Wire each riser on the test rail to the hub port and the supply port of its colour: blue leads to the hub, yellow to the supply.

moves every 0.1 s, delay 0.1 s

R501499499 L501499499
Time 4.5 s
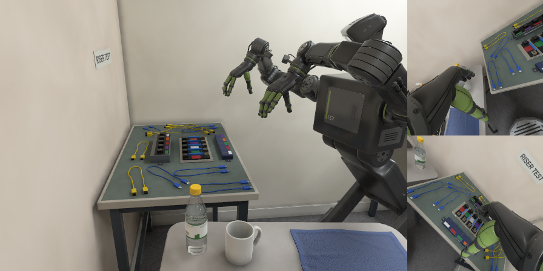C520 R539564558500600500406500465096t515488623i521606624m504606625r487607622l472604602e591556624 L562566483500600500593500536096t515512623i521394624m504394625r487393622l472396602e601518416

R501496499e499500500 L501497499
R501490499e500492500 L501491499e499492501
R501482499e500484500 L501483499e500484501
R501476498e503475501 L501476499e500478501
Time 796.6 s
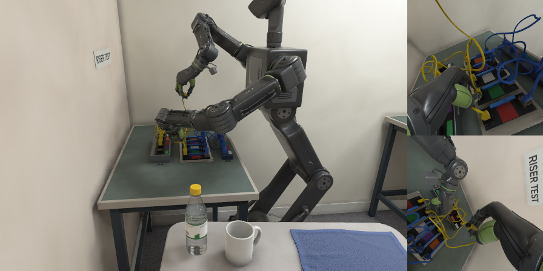C520 R476567566489589544407507463007t516534624i525557626m506556626r490543556l478542551e498490624 L475626551533594508510504401000t516462623i516442625m506455563r490457556l478458551e515569477

hold
L501498500
L501499500
Lt501484493i503518492m500500502r500501502l501501502
Lt500500499i501503498m500500504r500502507l501501503
Lt499511501i499492500m500501506r500502505l501502507
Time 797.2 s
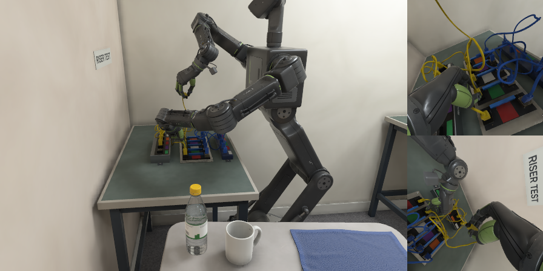C520 R477567566489589544407506463007t516534624i525557626m506556626r490543556l478542551e499489624 L475626551533594508510505401000t516463623i516441625m506455565r490459559l478459552e515569477

Rt500516495i498492497m500493497 L501499500t499512501i499490500m500501508r500501503l500501504
Lt499512501i499490501r500500502
Lt500508501i500496501m500501504r500500502l500500502
Lt500505500m500500502r500500502
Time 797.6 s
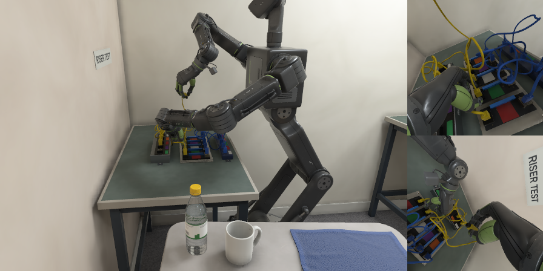C520 R476567566489589544407507463007t515534624i524556626m507556626r490543556l478542551e498489624 L475626551533594508510504401018t515476624i515431626m506456573r490459563l478460557e515569477

L501499500t500503500i500501500m500500501r500500502
L501493500t500501500r500500502
Rt502516495m499492496 L501485500r500500502l500501501
L499476500t500499501
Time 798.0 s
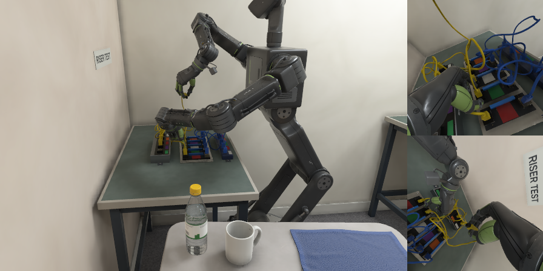C520 R476567566489589544407507463007t515534624i524556626m506556626r490543556l478542551e498489624 L475623551533594507510504401020t515478624i515431626m506456574r490460565l478460559e515568476

L497470500t500498500e495484496
L495463498t500497500e493480496
L494458496l501500500e494479496
L494454492t500498500e495480495
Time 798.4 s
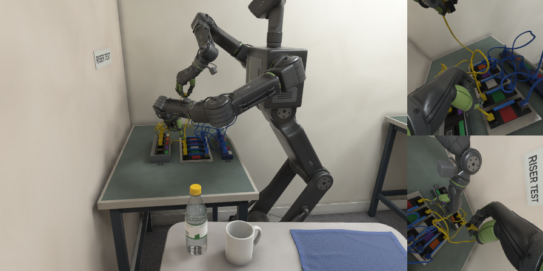C520 R476567566489589544407507463007t516534624i524556626m506556626r490543556l478542551e498489624 L473609550533594508510504401017t515476625i515431626m506456574r490460566l478461559e513560474

L496453489e497478492
L498457485e498479491
L499462484499500500500e500481491
L500472481495496500500e502480488
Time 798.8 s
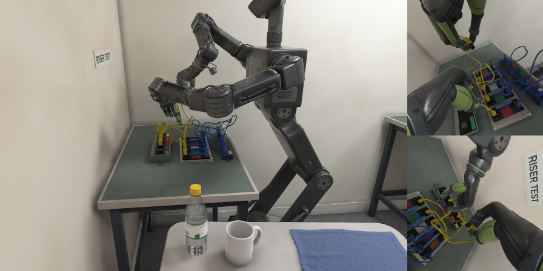C520 R476567566489589544407506463007t516534624i524556626m506556626r490543556l478542551e498489624 L471591545532594507510504401016t515475625i515431626m506456574r490460566l479461559e512551469

L499481480489491500500e502479489
L494480479483487499500e500474494
L487474481480484499500e494466503
L478471489478482499500
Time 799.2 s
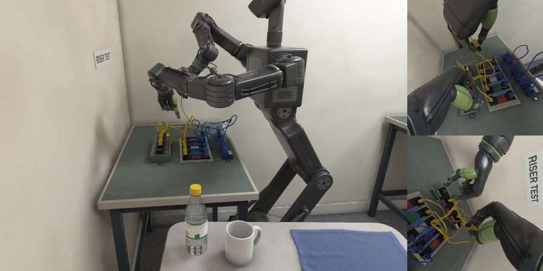C520 R476567566489589544407507463007t516534624i524556626m506556626r490543556l478542551e498489624 L468581535533594493528483406016t515475625i515431626m506456574r490460566l479461559e512539466

L472471500477482499500
L468474514477482499500
R500501501500499501500 L467482522477482500500
R496505496504495504500 L472493528478483500500
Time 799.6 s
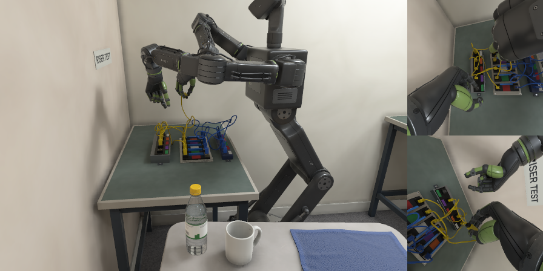C520 R476567566488589544407506463007t516534624i524556626m506556626r490543556l478542551e499490624 L455571538540587472551453428016t515475625i515431626m506456574r490460566l479461559e504525486

R493510490508489507500 L480501530481485500500
R489515484512485510500e490510471 L489507525485489500500
R485518480514482513500e485519469 L496509518490493500500
R483521478515480515500e482531472 L499511513495496500500
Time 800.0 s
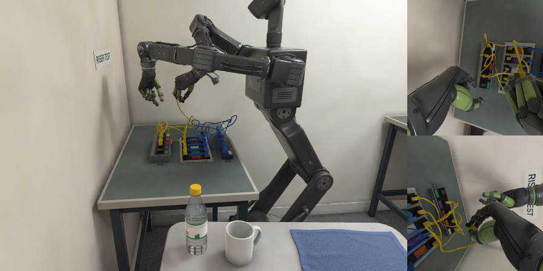C520 R470573560466578553416501445007t516534624i524556626m506556626r490543556l478542551e495494613 L448572548547579461562439450016t515475625i515431626m506456574r490460566l479461559e502523511

R482522477515480516500e482540477 L501511511
R483522479513481516500e485540481 L502506508
R485519482511484515500e488536486
R488514487508488512500e491531492
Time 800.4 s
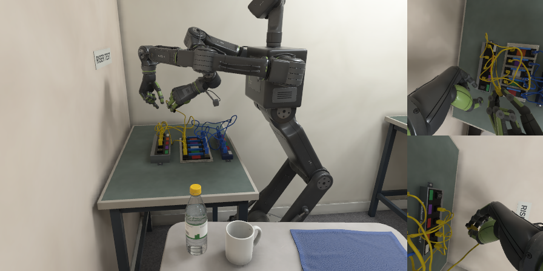C520 R461581551437556554434498425007t516534624i524556626m506556626r490543556l478542551e489510604 L448575551547579460562438452016t515475625i515431626m506456574r490460566l479461559e502524516

R492509491505492508500e493526499
R496505496503496505500e495518502
R499502499501498502500e497512503
R500499500e498505504
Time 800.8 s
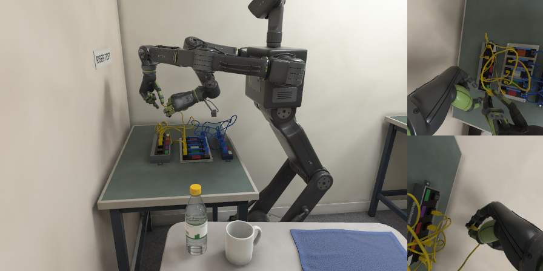C520 R459584549428547551441497420007t516534624i524556626m506556626r490543556l478542551e486518603 L448575551547579460562438452016t515475625i515431626m506456574r490460566l479461559e502524515

hold
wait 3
L502499499
hold
L503499499
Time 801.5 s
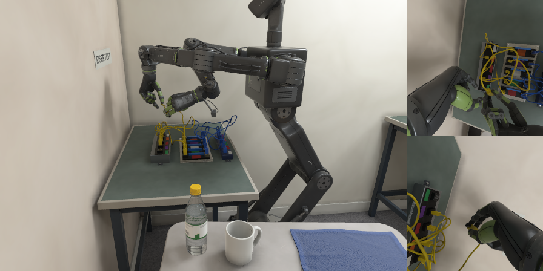C520 R458584549428548551441497420007t516534624i524556626m506556626r490543556l478542551e486518604 L448575551547579460562438452016t515475625i515431626m506456574r490460566l479461559e502524515

hold
L502499499
hold
L503500500
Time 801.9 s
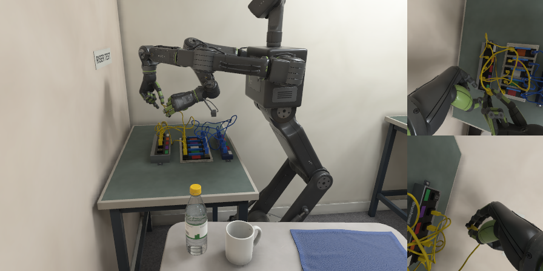C520 R458584549428548551441497420007t516534624i524556626m506556626r490543556l478542551e486518604 L448575551547579460562438452016t515475625i515431626m506456574r490460566l479461559e502524515

L508505500498500500500
L514511500497501499500
L515512500497501498500
L514510501497500498500
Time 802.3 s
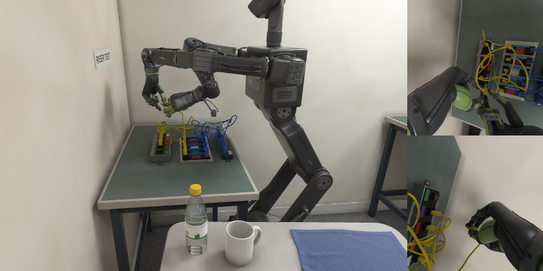C520 R458584549428548551441497420007t516534624i524556626m506556626r490543556l478542551e486518604 L453579551548577457561436453016t515475625i515431626m506456574r490460566l479461559e501526511

L511507501
L509505501
L506502500
hold
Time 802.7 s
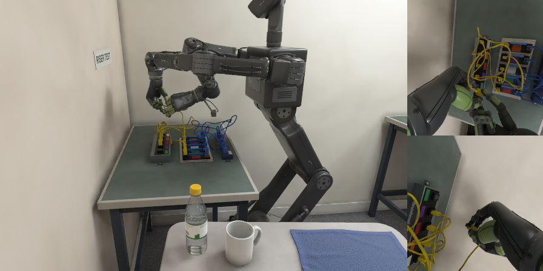C520 R458584549428548551441497420007t516534624i524556626m506556626r490543556l478542551e486518604 L456582552549575456560435454016t515475625i515431626m506456574r490460566l479461559e501527509

hold
Lt500494500i500506500
hold
Lt500494500i500506500
Lt500495500i500501500
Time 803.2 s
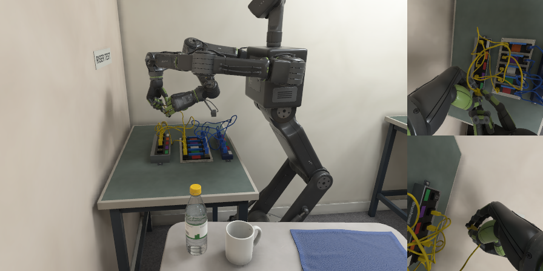C520 R458584549428548551441497420007t516534624i524556626m506556626r490543556l478542551e486518604 L456582551549575456560435454009t515470625i515436626m506456574r490460566l479461559e501527509

Lt500495500
Lt500495500
hold
Lt500495498i501508498
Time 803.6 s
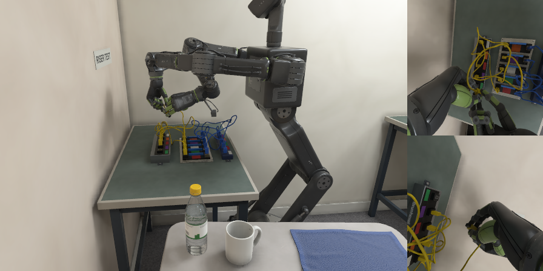C520 R459584549428548551441497420007t516534624i524556626m506556626r490543556l478542551e486518604 L456582551549575456560435454005t515465625i515435626m506456574r490460566l479461559e501527509

Lt501491497i502512497m500500497r500500497l500500498
Lt501488496i502515496
Lm500500497r500500497l501500497
Lm500500497r500500497
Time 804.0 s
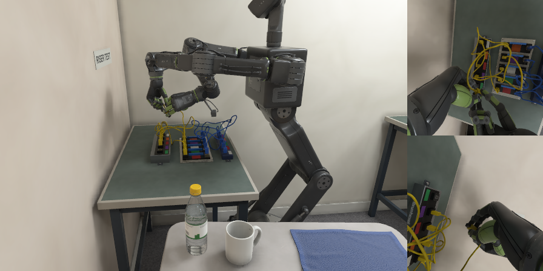C520 R459584549428548551441497420007t516534624i524556626m506556626r490543556l478542551e486518604 L456582551549575456560435454003t515465625i515438626m506456571r490460563l479461557e501527509

Lm500500497l501499498
Lm500500497r500500497l500500498
hold
Rt502512496i498494498m500494497 Lm500500497r500500497l500500498
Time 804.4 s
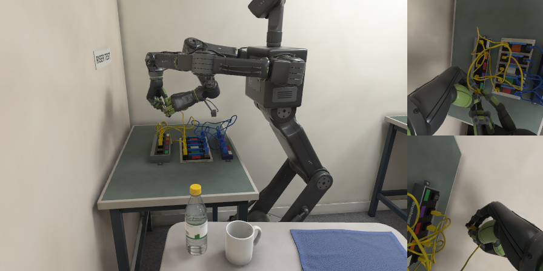C520 R459584549428548551441497420007t516534624i524556626m506556626r490543556l478542551e486518604 L456582551549575456560435454003t515465625i515438626m507456568r491460560l479461555e501527509

Rt501504499i499498499m500498499
Rt500499500i500501500m500501500 Lm500500497r499499498l500499498
Rt500497500i501503500m500503500
Rt500495500i500505500m500505500 Lm500499498r500499499l500499499
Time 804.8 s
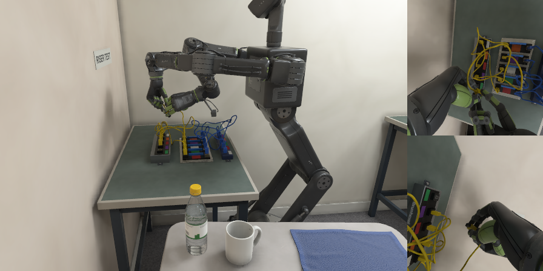C520 R459584549428548551441497420010t516533625i524558626m506557626r490543556l478542551e486518604 L456582551549575456560435454003t515465625i515438626m507456565r490459558l479460552e501527509

Rt500489499i500512499m500512499r500498504l500498504
Rt499494500i499509500m500510500l500499503 Lr500499499l500499499
Rm500506500r500498507l501498505
R502499499i500501500m500501500r500500504l500500503
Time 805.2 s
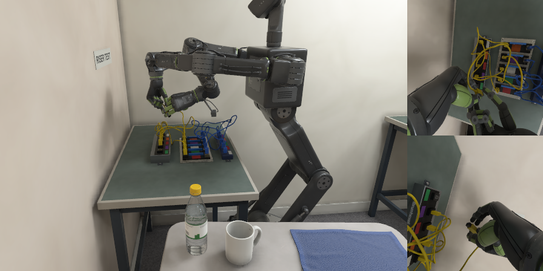C520 R458584549428548551441497420029t515524624i524569625m506569626r490541559l478541554e486518604 L456582551549575456560434454004t515465625i515438626m507455563r490458557l478459551e501527509

R507495495r500500504l500500503 Lr499499499
R514491491i500499500l500500502
R520487487r500500502
R522485487r500500502l500500501
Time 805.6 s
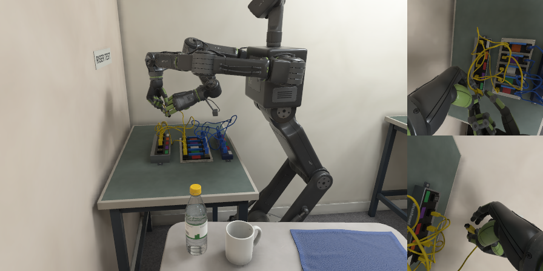C520 R462582546428548551441497420029t515525625i524568625m506569626r490541564l478540558e487518600 L456582551549575456560434454004t515465625i515438626m507455563r490457556l478458551e501527509

R523486496501499497500
R524488508503499494500r500499501l501500501 L501499500
R525488517503499492500e501487513 L499500499500499501500
R527487520503498491500 L497501497501497503500
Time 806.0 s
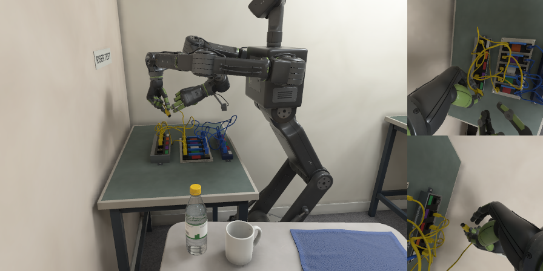C520 R472577546431550551442502419028t515525625i524568626m506569626r490540566l479540559e488514601 L456582551549576456560435454004t515465625i515438626m507455563r489457556l478458551e501527509

R528484523504498490500l500499501 L496502494502494506500e500505485
R528481526505498489500 L494503491503491508500e500506480
R524478531505498487500 L492506487504489510500
R517475535505498487500e510472545 L491508484504488512500
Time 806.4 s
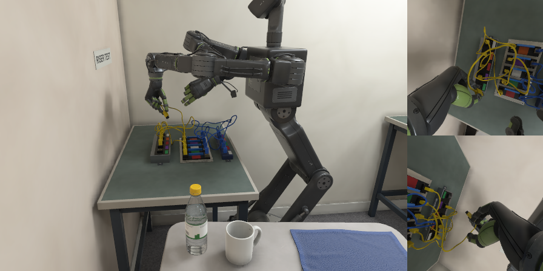C520 R484570557437558552446516417028t515525625i524568626m506569626r490540566l479539560e489507613 L453584549546581464571442459004t515465625i515438626m507455563r489457556l478458551e501528501

R509474537505498487500e515472553 L493512481505486513500
R504473536505498487500e516482556 L496515479505484515500
R499475533504498488500e516492555 L498520477506483516500
R496477530504499490500 L500523478506483516500
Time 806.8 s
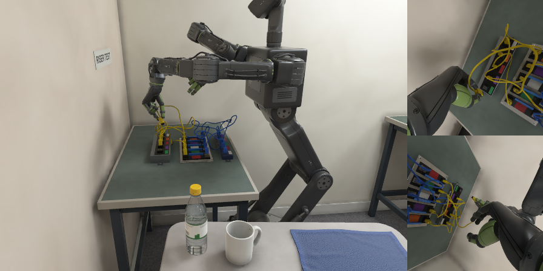C520 R487560572447565555453531417028t515525625i524568626m506569626r490540566l479539560e495498636 L449590541534592478588461473004t515465625i515438626m507455563r489457556l478458551e504530484

R495480527504499492500 L503526482506483516500
R496482522503499493500 L504526487506483515500
R499489513501499496500 L504523492506485513500
L503520496505487512500
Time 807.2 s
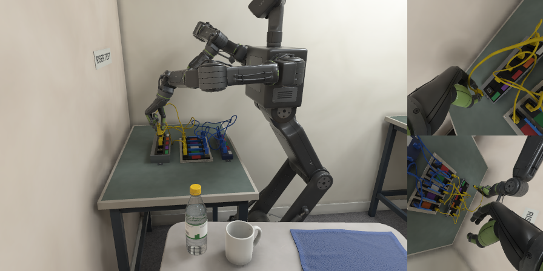C520 R485552583454569557459540418028t515525625i524568626m506569626r490540566l479539560e501499650 L449602534515599493599484494004t515465625i515438626m507455563r489457556l478458551e509537472

L502516499504489511500
L502513499503491509500
R500499499 L502509500502494506500
L502506500501496503500
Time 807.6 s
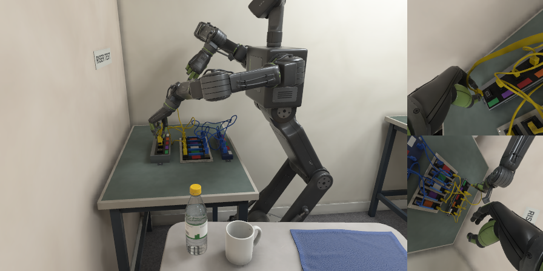C520 R485552584454569557459540418028t515525625i524568626m506569626r490540566l479539560e501499650 L449609534501600500600499508004t515465625i515438626m507455563r489457556l478458551e510542471

L502503500
L501501500
hold
hold
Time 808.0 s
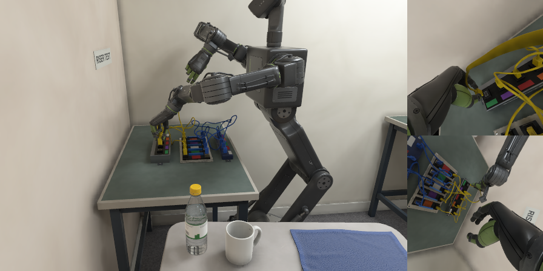C520 R485552584454569557459540418028t515525625i524568626m506569626r490540566l479539560e501499649 L449610534500600500599500510004t515465625i515438626m507455563r489457556l478458551e510543471

hold
hold
hold
L500498500
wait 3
L500503502501499501500
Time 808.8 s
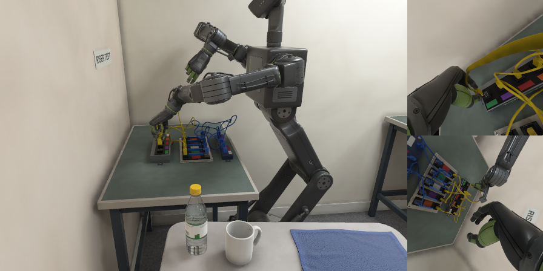C520 R485552583454569557459540418028t515525625i524568626m506569626r490540566l479539560e501499649 L449610534500600500599500510004t515465625i515438626m507455563r489457556l478458551e510543471

L499508504e498504505
L500509503e498504505
L501507500e499504503
L501505499e500503501
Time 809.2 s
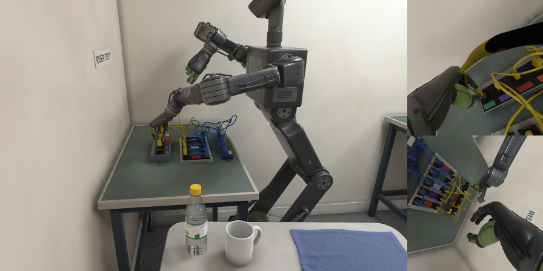C520 R485552584454569557459540418028t515525625i524568626m506569626r490540566l479539560e501499649 L448613536499600501599501511004t515465625i515438626m507455563r489457556l478458551e509545472

L501504499
L501504499
L501505499
hold
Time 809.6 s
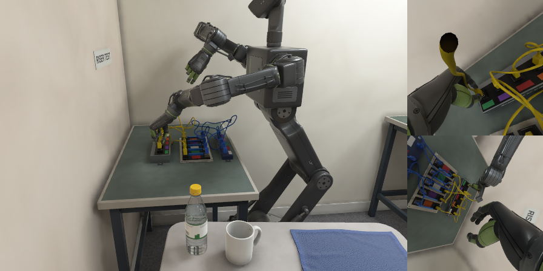C520 R485552583454569557459540418028t515525625i524568626m506569626r490540566l479539560e501499649 L448615535499600501599501511004t515465625i515438626m507455563r489457556l478458551e509546473

L502503499
L501503499
L501503499
hold
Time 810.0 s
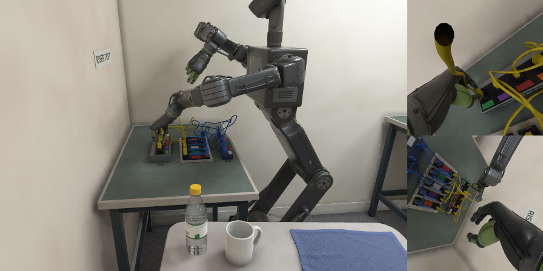C520 R485552584454569557459540418028t515525625i524568626m506569626r490540566l479539560e501499649 L448615535498600501599502511004t515465625i515438626m507455563r489457556l478458551e509546473

hold
L502502499500498500500
L502502498500496500500
L502503498500494499500
L502503499500495499500
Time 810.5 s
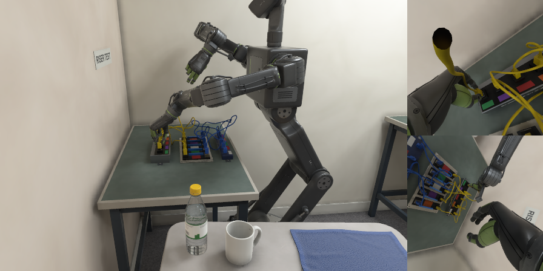C520 R485552584454569557459540418028t515525625i524568626m506569626r490540566l479539560e501499649 L448615535498600501599502515004t515465625i515438626m507455563r489457556l478458551e509546473

L502504499500500500500
L502504499500505500500
hold
hold
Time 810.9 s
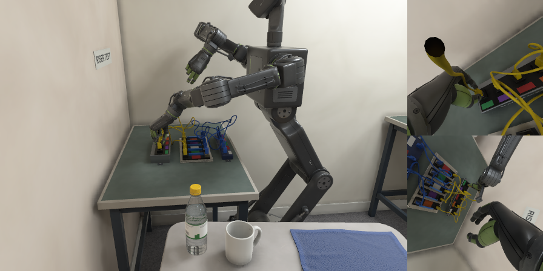C520 R485552584454569557459540418028t515525625i524568626m506569626r490540566l479539560e501499649 L449616535498600501599502513004t515465625i515438626m507455563r489457556l478458551e510547473

hold
Lt503484495i503515495
Lt504475490i504524490r500500501
L502505498t504471487i505528488
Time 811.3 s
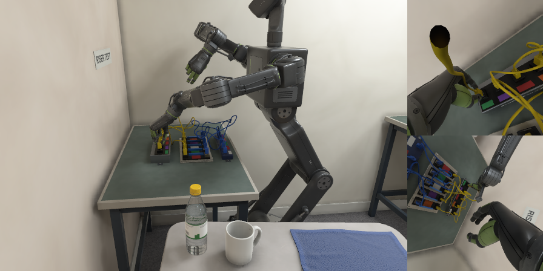C520 R485552584454569557459540418028t515525625i524568626m506569626r490540566l479539560e501499649 L449616535498600501599502513003t515465625i515439625m507455563r489458556l478458551e510547473

L502507498r500499500
L502509498
L502510498i505528488
hold
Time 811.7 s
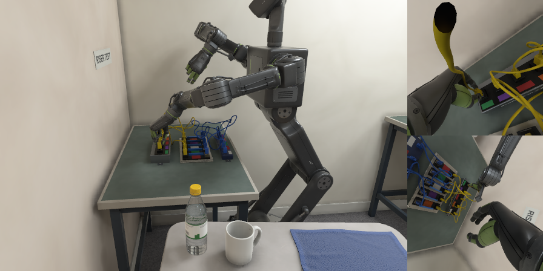C520 R485552584454569557459540418028t515525625i524568626m506569626r490540566l479539560e501499649 L449616535498600502599502513002t515464624i516439625m507455563r490457556l478458551e510547473

hold
hold
hold
hold
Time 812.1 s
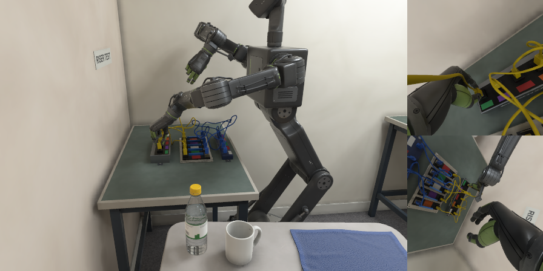C520 R485552584454569557459540418028t515525625i524568626m506569626r490540566l479539560e501499649 L448617535498600502599502513002t515463624i517438626m507455563r490457556l478458551e510547473

hold
L503509497
L504510497
hold
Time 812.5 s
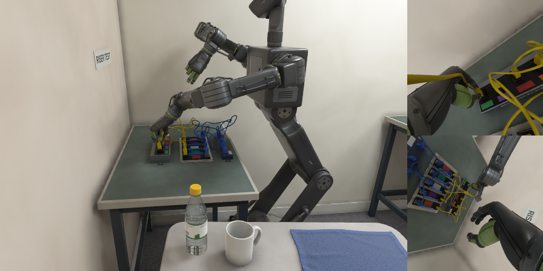C520 R485552584454569557459540418028t515525625i524568626m506569626r490540566l479539560e501499649 L449617535497600502599502513002t515463624i517438626m507455563r490457556l478458551e510547473

hold
Lt505473488i504529487
hold
hold
L504510496t505470487i505532485
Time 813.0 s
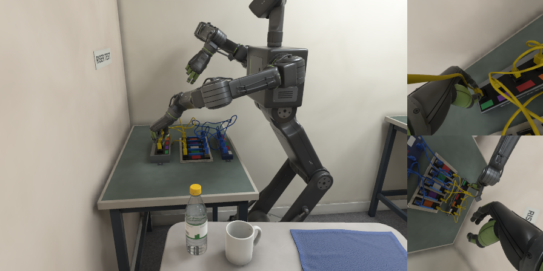C520 R485552584454569557459540418028t515525625i524568626m506569626r490540566l479539560e501499649 L449617535497600502599502513002t515463624i516438626m507455563r490457556l478458551e510548473

L505511496t505470486i505533484
L505513496t503469485
L505514496
hold
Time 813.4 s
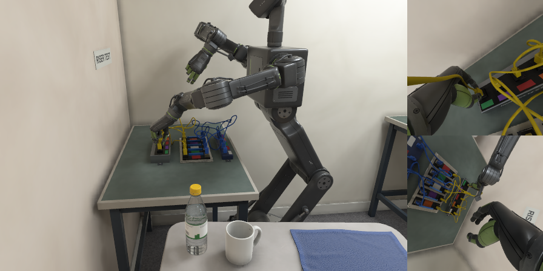C520 R485552584454569557459540418028t515525625i524568626m506569626r490540566l479539560e501499649 L449619535498600501599502513002t515463624i517438626m507455563r490457556l478458551e510548472

L504507498
hold
hold
L502502499
L501498500
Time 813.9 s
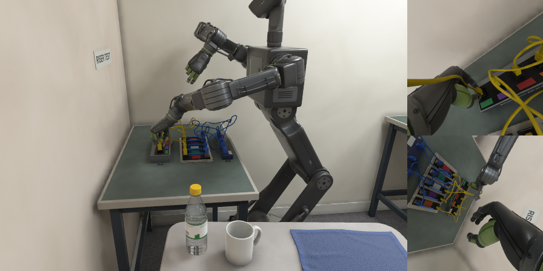C520 R485552584454569557459540418028t515525625i524568626m506569626r490540566l479539560e501499649 L449619535498600502599502513002t515463624i517438626m507455563r490457556l478458551e510548472

L501497500
L502496500
Le499495500
hold
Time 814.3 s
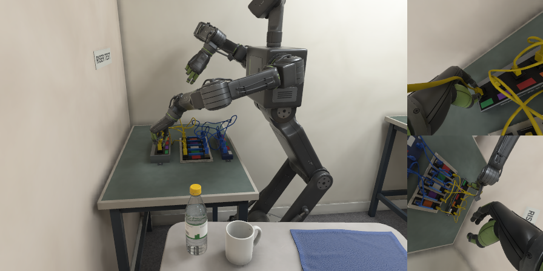C520 R485552583454569557459540418028t515525625i524568626m506569626r490540566l479539560e501499649 L449618535499600501599501513002t515463624i517438626m507455563r490457556l478458551e510548472

hold
hold
L501498500
L501499500t503476490i503526489
Lt501491497i501509497
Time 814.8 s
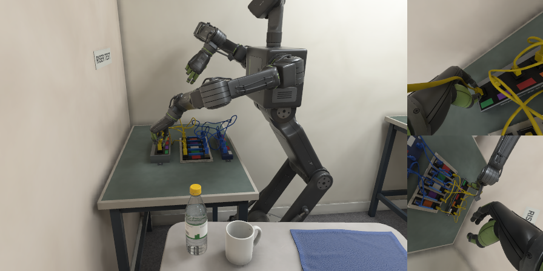C520 R485552583454569557459540418028t515525625i524568626m506569626r490540566l479539560e501499649 L449618535499600501599501513002t515463624i517438626m507455563r490457556l478458551e510547472

Lt500501500i499499500
Lt499503500i498497500
Lt500505500i499496500
Lt500511500i499493499m500501505r500502503l500500503
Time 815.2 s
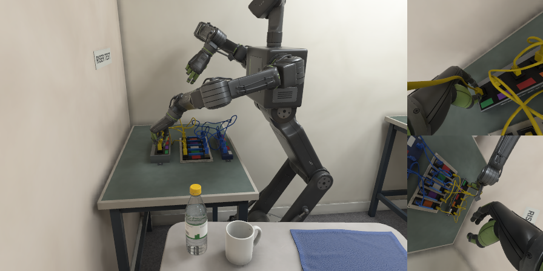C520 R485552583454569557459540418028t515525625i524568626m506569626r490540566l479539560e501499649 L449618535499600501599501513006t515466624i517435626m507455563r490457556l478458551e510547472

Lt500509500i498496499m500500506r500501503l500501503
Lt500505500i499499499m500500506r500502506l501502506
L501498500m500500505r500501503l500501503
L501492500i500501500m500500502r500500502l500500503
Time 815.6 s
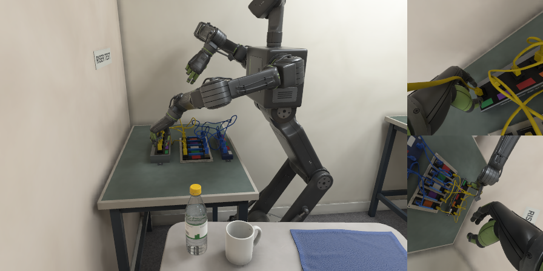C520 R485552583454569557459540418028t515525625i524568626m506569626r490540566l479539560e501499649 L449618535499600501599501513017t515475624i515431625m507455570r490459561l478460556e510547472

L501485499m499500502r500500502l500500502
L502476497m499500502
L502468496m500500502r500500502
L502461493r500500502l501500501e503476490
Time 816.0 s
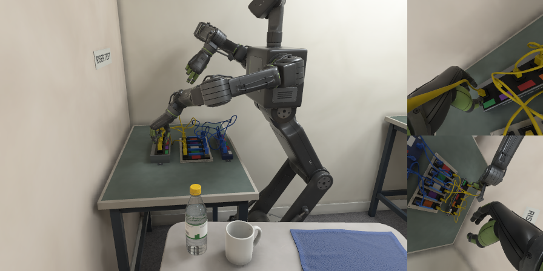C520 R485552584454569557459540418028t515525625i524568626m506569626r490540566l479539560e501499649 L449611534498600501599501513017t515475624i515431625m506456573r490459564l478460558e510543470

L503455489m500501501
L504452486
L505451485r500501501l500501501
L506453483e511476485
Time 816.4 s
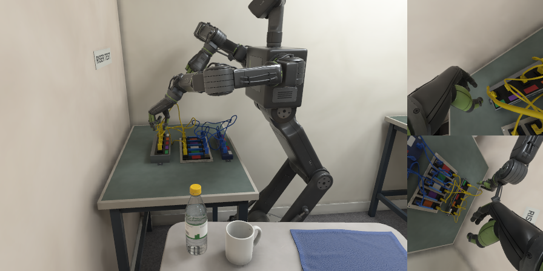C520 R485552584454569557459540418028t515525625i524568626m506569626r490540566l479539560e501499649 L450592529498600501599501513016t515475624i515431625m506457574r490459565l479460559e513532464

L506456481e512476486
L506463482
L506469483
L505478487
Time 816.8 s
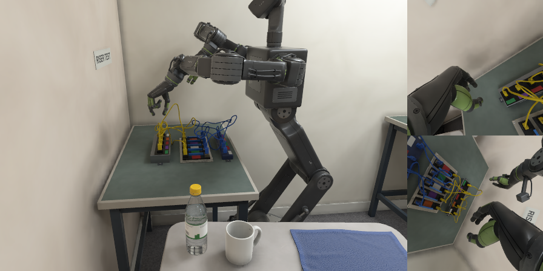C520 R485552583454569557459540418028t515525625i524568626m506569626r490540566l479539560e501499649 L452575522499600502599501514016t515475624i515431625m506457574r490460566l478461560e519523458

L504486492499501500500
L503493496
L502497498
hold
